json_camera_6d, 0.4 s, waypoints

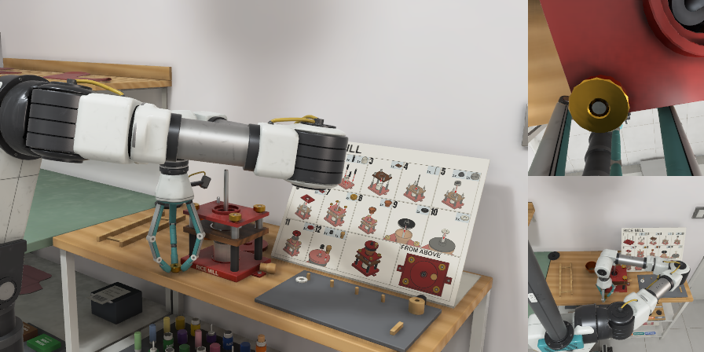R -189 189 1196, -2 97 22, 24 22 -95, 23, tips 0 -17 200, 16 9 199, -16 9 199. Base. Camera 471, 2 -97 -22
{"arm": {"position": [-0.189, 0.189, 1.196], "rotation": [0.971, -0.033, 0.238, 0.239, 0.223, -0.945], "gripper": 0.023, "thumb": [0.000, -0.017, 0.200], "index": [0.016, 0.009, 0.199], "middle": [-0.016, 0.009, 0.199]}, "base": [0.000, 0.000, 0.000]}

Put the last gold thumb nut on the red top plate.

{"arm": {"position": [-0.189, 0.189, 1.196], "rotation": [0.971, -0.027, 0.240, 0.239, 0.227, -0.944], "gripper": 0.005, "thumb": [0.000, -0.002, 0.194], "index": [-0.003, -0.002, 0.192], "middle": [0.003, -0.002, 0.192]}, "base": [0.000, 0.000, 0.000]}
